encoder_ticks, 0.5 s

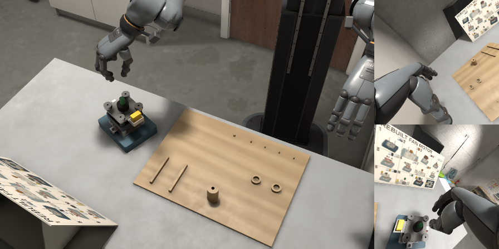R joints -14 42 13 123 12 -93 64, 424 -526 242, 2 -2 -100, 48 -88 2, 19, tips 17 29 124, 25 65 124, 6 65 125, -13 40 67. L joints 24 8 -25 123 10 -103 18, 522 60 316, 0 0 -100, -93 36 0, 96, tips 17 13 122, 29 -106 123, 6 -107 125, -18 -107 121. Torso joints 774. Base. Camera 1204 -132 1038, -62 -16 -77, -21 98 -3
1886,2532,2197,3446,2182,990,2777,19,17,29,124,25,65,124,6,65,125,-13,40,67,2317,2135,1768,3451,2164,874,2247,96,17,13,122,29,-106,123,6,-107,125,-18,-107,121,774,0,0,2048

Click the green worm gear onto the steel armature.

done
